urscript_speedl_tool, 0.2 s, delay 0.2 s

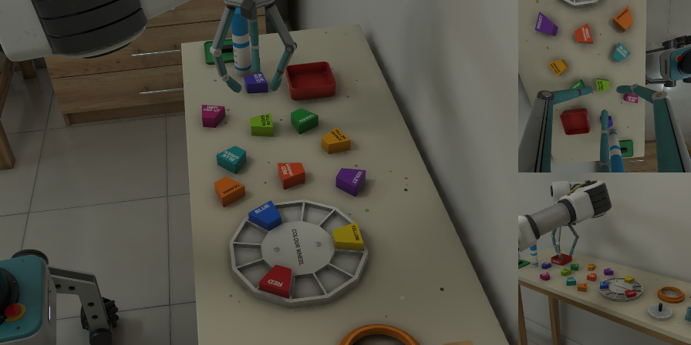R -41 625 959, 0 100 0, -86 0 50, 55, tips 0 -34 200, 29 17 200, -29 17 199. Camera 1513, -4 65 76, 100 6 0

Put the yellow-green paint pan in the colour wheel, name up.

speedl(in_tool([-0.007, 0.002, 0.073, -0.01, 0.01, -0.09]), a=5)
rq_move(174)
set_thumb([0.000, 0.000, 0.000])
set_index([0.000, 0.000, 0.000])
set_middle([0.000, 0.000, 0.000])
